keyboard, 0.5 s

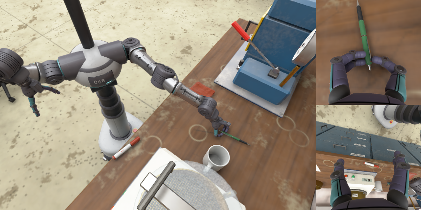R -374 513 342, 17 98 -6, 34 0 94, 83, tips 0 -50 96, 8 49 97, -8 49 97. L 302 734 329, 57 75 -33, -68 21 -70, 9, tips 0 12 84, 8 -9 85, -8 -9 85. Camera 738, 1 84 55, 100 -1 0

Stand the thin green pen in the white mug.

L> s1 thumb 0 2 0 middle 0 1 0
